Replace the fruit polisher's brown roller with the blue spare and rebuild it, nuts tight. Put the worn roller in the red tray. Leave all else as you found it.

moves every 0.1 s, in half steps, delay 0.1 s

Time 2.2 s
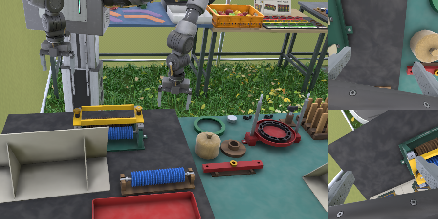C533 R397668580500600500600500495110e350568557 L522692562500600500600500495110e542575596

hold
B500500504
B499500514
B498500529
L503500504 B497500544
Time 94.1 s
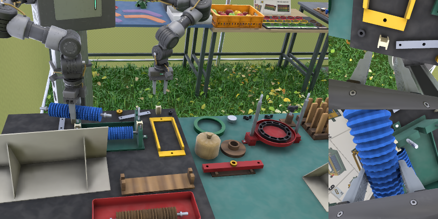C533 R424689531500600500508500600054e369595526 L507705611500600500402500482040e548607645

hold
R501494504 B500500500
R510482517500496500500e517472506
R527472534500492500500e536462513
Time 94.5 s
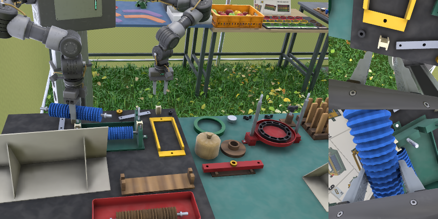C533 R425689531500600500508500600054e369595526 L507705611500600500402500482040e548607645

R546472556500488500500e549470517
R557482575500484500500e567488527
R562490580500482500500e571496530
R562496582500482500500e576502536
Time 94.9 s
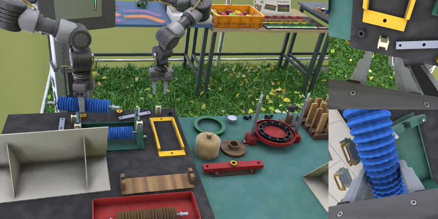C533 R435684543500600500499500600054e383590531 L507705611500600500402500482040e548607645

R560514576500482500500e574516538
R557530573500484500500e572526540
R547554560500486500500e562542538 Le500500500
R537572547500490498500e549554533
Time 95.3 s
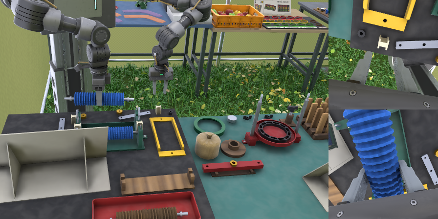C533 R446687557500600500488500599054e395593537 L507705611500600500402500482040e548607645

R522584529500492498500e530570524
R510582515
R501560504
R498534502
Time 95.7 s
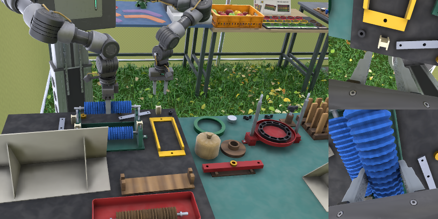C533 R452705564500600500482500598054e402608543 L507705611500600500402500482040e548607645

R498512500
hold
R500498500
hold
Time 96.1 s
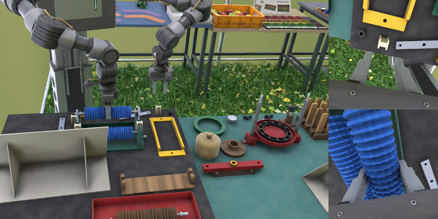C533 R451709564500600500482500598054e402610543 L507705611500600500402500482040e548607645

hold
hold
hold
R500498500
R500502500
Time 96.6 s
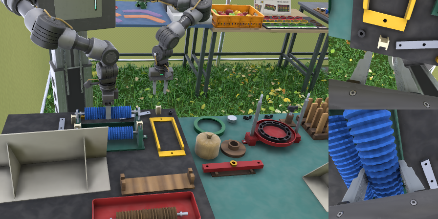C533 R451709564500600500482500598054e402610543 L507705611500600500402500482040e548607645

R500506500
R500506500
R500506500
R500506502
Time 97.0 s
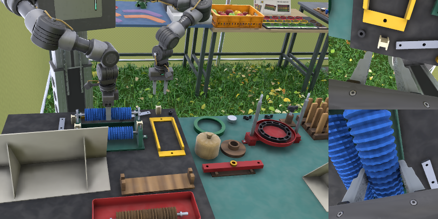C533 R452711564500600500482500598054e403611544 L507705611500600500402500482040e548607645

R500506502
R500504502
R498504500
R498504500
